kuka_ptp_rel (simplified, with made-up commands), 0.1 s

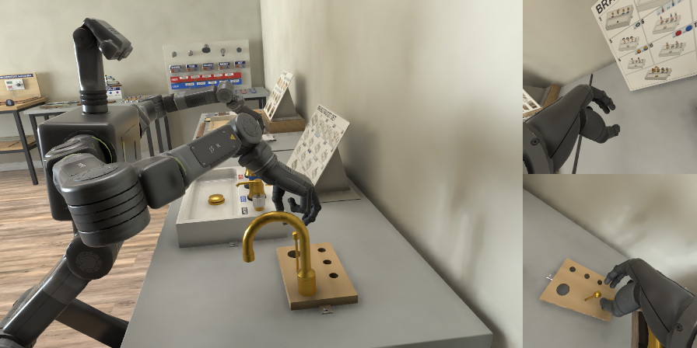R joints 106 65 -93 119 64 -77 65, 489 -276 155, 1 0 -100, 99 -13 1, 27, tips 15 26 125, 24 68 126, 6 68 125, -10 41 66, -21 39 60. L joints 126 89 -113 100 70 -68 37, 462 541 151, 0 0 -100, -92 -39 0, 29, tips 15 -25 125, 23 -69 125, 7 -69 125, -10 -40 66, -21 -39 60. Torso joints 239. Base. Camera 367 -1003 519, 7 94 -33, 99 -10 -6

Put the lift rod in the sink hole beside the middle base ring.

R: PTP_REL {A1 -1.00, A2 -0.07, A3 -0.34, A4 0.12, A5 -1.12, A6 0.69, A7 0.61}
R: GRIP(27.3)
L: GRIP(29.0)
